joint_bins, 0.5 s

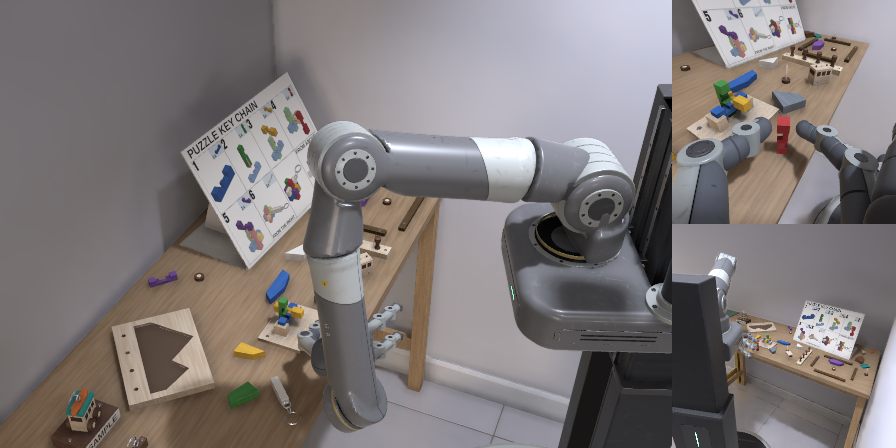R joints -10 72 19 113 130 -108 130, 457 -61 57, 16 -93 -32, -99 -17 0, 27, tips 0 -26 176, 30 120 161, 0 24 178, -30 121 161. Torso joints 870. Base. Camera 408 1078 1164, 3 -80 -60, -100 -4 0

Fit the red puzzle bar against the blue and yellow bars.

194 95 171 165 76 180 86 46 128 128 128 128 128 128 128 128 128 128 130 127 128 128 128 128
